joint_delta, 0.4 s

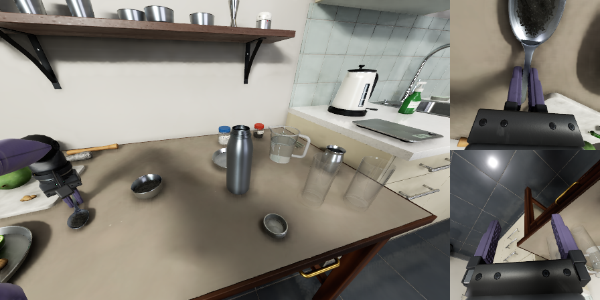R joints -3 131 40 98 -46 101 -148, 321 -231 238, 0 0 -100, 0 100 0, 68. L joints 2 105 -32 44 132 -74 19, 211 587 17, 0 0 -100, -96 27 0, 8. Torso joints 196. Camera 158 47 362, 76 44 -48, 50 -87 0

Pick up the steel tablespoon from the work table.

R500499500500500500500500 L563538430558515509521492
